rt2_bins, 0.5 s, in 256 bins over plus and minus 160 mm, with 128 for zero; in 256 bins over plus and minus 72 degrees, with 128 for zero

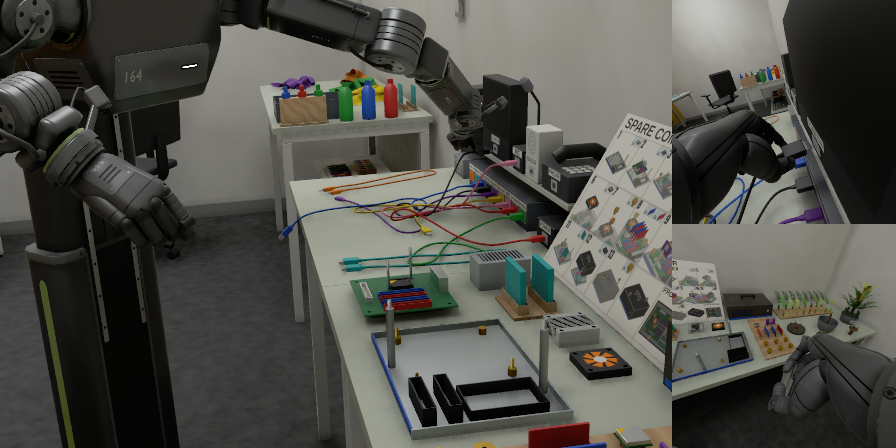R 423 -300 262, 4 50 -87, 100 -9 0, 8, tips 15 25 91, 15 55 92, 5 36 62, -8 34 56, -18 33 50. L 303 760 122, 18 49 -85, 77 -60 -18, 3, tips 12 -32 103, 13 -58 105, 5 -38 52, -9 -36 47, -18 -35 43. Base. Camera 1022 -859 519, -54 78 -30, 83 55 -6

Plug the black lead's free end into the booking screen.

0 128 128 128 128 128 128 229 128 128 128 128 128 128 128 128 128 128 128 128 128 128 128 131 128 130 117 113 129 255 128 128 128 128 128 128 128 128 128 128 128 128 128 128 128 128 128 128
